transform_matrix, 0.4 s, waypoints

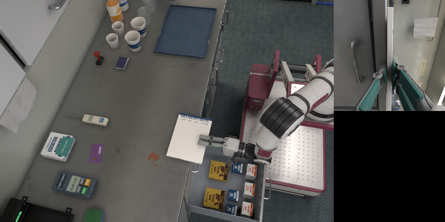R 515 -455 926, -4 -100 -1, 1 -1 100, 8. Camera 1016 -366 2047, -47 -21 -86, -24 96 -10
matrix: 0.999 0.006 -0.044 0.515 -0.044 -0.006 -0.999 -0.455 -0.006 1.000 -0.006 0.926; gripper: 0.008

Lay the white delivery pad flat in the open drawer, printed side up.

matrix: 0.999 0.000 -0.043 0.514 -0.043 -0.027 -0.999 -0.450 -0.001 1.000 -0.027 0.935; gripper: 0.000
